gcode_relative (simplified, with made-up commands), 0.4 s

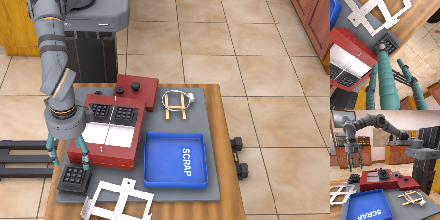R 689 51 980, 1 0 -100, 99 -15 1, 84. Base. Camera 1354 245 1895, -68 6 -73, 4 100 5

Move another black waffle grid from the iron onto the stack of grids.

G91 G1 X-85.2 Y21.6 Z18.9
